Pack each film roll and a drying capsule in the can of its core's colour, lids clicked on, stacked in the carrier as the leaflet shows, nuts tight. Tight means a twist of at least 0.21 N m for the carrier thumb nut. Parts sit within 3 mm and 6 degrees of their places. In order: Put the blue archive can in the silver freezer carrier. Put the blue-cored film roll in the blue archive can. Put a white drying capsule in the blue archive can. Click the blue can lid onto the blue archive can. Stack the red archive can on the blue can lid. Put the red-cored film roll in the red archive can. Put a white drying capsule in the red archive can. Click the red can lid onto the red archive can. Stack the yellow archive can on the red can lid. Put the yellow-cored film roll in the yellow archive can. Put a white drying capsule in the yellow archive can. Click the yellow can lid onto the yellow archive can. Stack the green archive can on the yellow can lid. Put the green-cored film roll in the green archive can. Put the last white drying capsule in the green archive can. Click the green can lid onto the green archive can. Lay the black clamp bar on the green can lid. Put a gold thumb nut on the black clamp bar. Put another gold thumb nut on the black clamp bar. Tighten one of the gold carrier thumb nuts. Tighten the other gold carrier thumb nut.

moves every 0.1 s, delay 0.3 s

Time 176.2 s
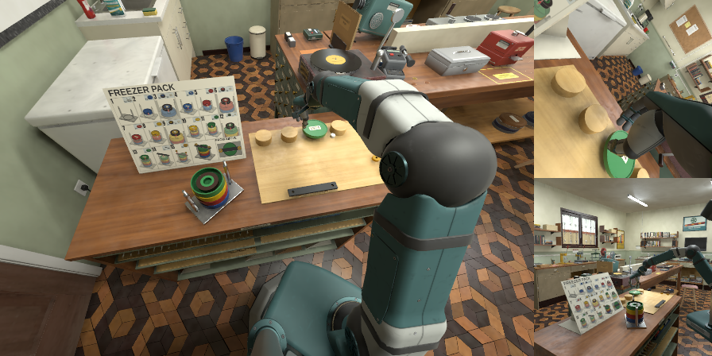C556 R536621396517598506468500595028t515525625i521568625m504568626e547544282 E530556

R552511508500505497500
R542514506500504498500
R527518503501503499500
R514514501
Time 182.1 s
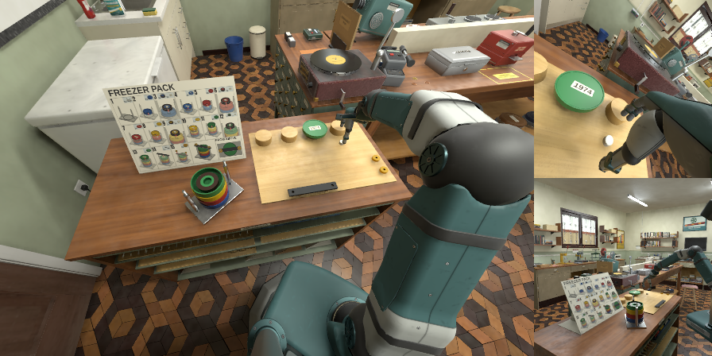C556 R577631392500600500519500598080t515499625i521594626m504594625e560544282 E530556

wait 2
Rt500509500i500489500m500488501
hold
Rt500509500i500489500m500488500
Rt500508500i500489500m500488500
Rt500509500i500488500m500487500
Rt500508500i500488500m500487500
Rt500509499i500494499m500494499
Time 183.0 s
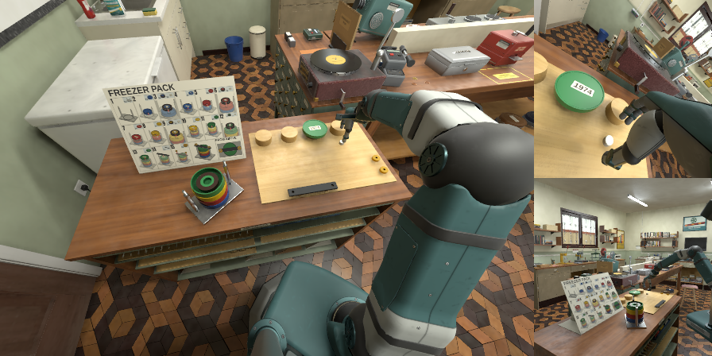C556 R577631392500600500519500598060t515508625i521583626m504583626e560544282 E530556

Rt500510499i500494499m500496499
Rt500500499i500498500
Rt501502500i500495500m500497500
Rt500503500i500499500m500499500
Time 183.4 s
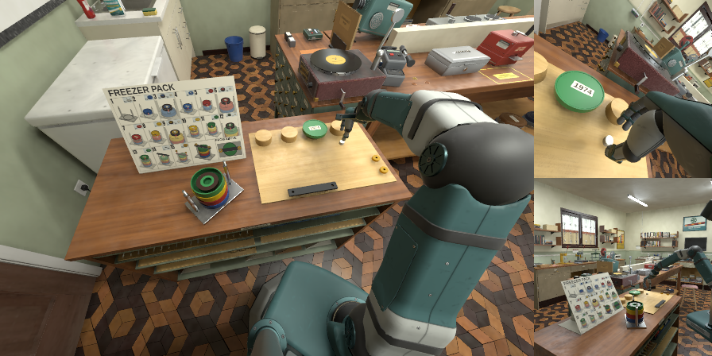C556 R577631392500600500519500598037t515517625i521570626m504568626e560544282 E530556

hold
Rt500505500m500501500
Rt500502500i500499500m500499500
R503504501t500505499i500496499
